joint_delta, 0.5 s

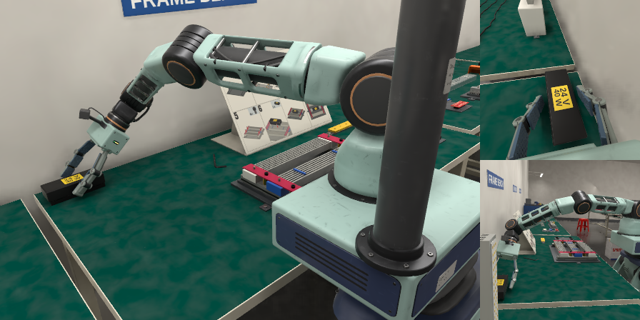R joints -18 82 -33 44 88 68 56, 739 278 836, 14 71 -69, 98 1 20, 80. Torso joints 372. Base. Camera -252 499 1302, 71 -56 -43, -64 -77 -5

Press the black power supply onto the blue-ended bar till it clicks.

R484459471529506526514500 B500500500
